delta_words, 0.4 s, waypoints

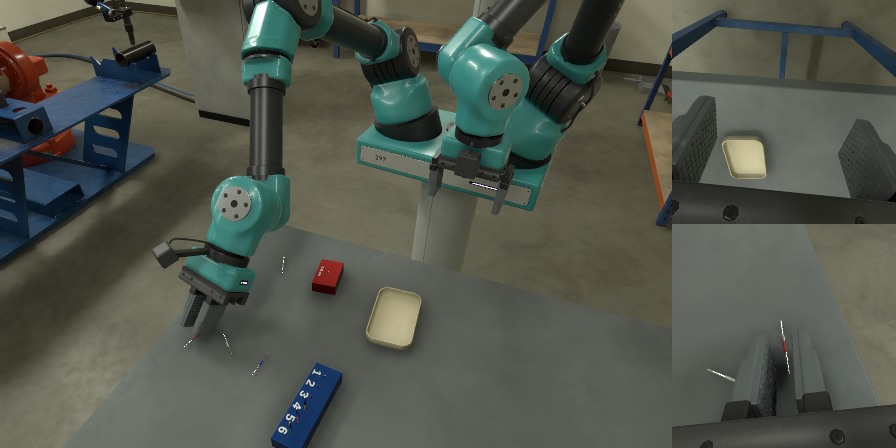R -207 549 458, -39 75 -54, -81 0 58, 16. L 213 436 631, 0 100 0, 88 0 -48, 94. Camera 574, 0 62 78, 100 0 0

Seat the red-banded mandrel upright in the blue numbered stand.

R down 5 tipaway 0
